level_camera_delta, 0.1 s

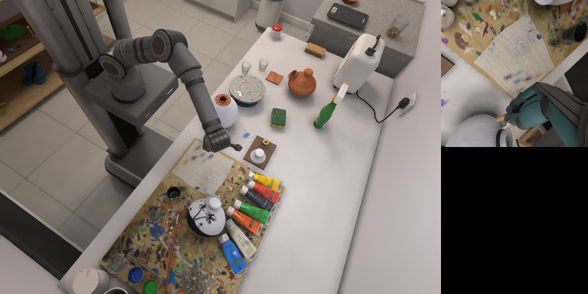R 41 772 479, 26 49 83, -56 78 -28, 0, tips 13 32 104, 18 45 105, 3 43 105. Base. Camera 1633, 7 87 49, 100 -8 0

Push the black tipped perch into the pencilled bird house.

R469510511517514504500t500506498i499496499m500498499 B500500500
